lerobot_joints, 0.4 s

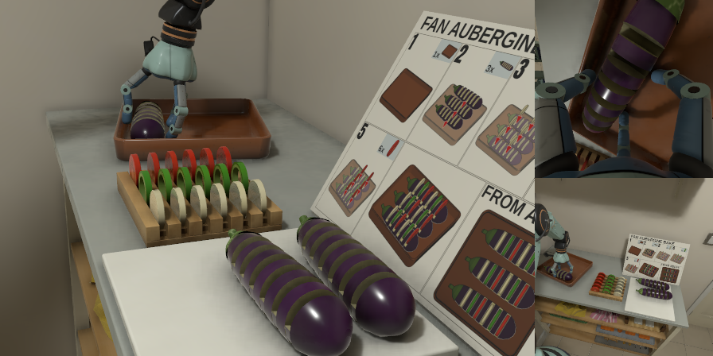R joints -19 48 78 7 59 29, 493 212 31, -24 7 -97, 94 -24 -25, 87, tips 0 -52 147, 45 25 146, -45 26 147. Torso joints 289. Base. Camera 246 -970 346, 34 88 -33, 93 -36 2
{"j1.pos": -18.6, "j2.pos": 48.0, "j3.pos": 78.3, "j4.pos": 7.3, "j5.pos": 59.3, "j6.pos": 28.5, "grip.pos": 62, "thumb_x.pos": 0.0, "thumb_y.pos": -52.0, "thumb_z.pos": 146.9, "index_x.pos": 44.5, "index_y.pos": 25.4, "index_z.pos": 146.2, "middle_x.pos": -45.0, "middle_y.pos": 26.0, "middle_z.pos": 146.6, "t1.pos": 289.3, "forward.pos": 0.0, "left.pos": 0.0, "turn_left.pos": 0.0}

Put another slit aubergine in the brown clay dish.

{"j1.pos": -18.5, "j2.pos": 47.5, "j3.pos": 78.0, "j4.pos": 7.3, "j5.pos": 60.0, "j6.pos": 28.6, "grip.pos": 61, "thumb_x.pos": 0.0, "thumb_y.pos": -51.7, "thumb_z.pos": 146.9, "index_x.pos": 44.7, "index_y.pos": 25.7, "index_z.pos": 146.2, "middle_x.pos": -44.5, "middle_y.pos": 25.9, "middle_z.pos": 146.6, "t1.pos": 289.3, "forward.pos": 0.0, "left.pos": 0.0, "turn_left.pos": 0.0}
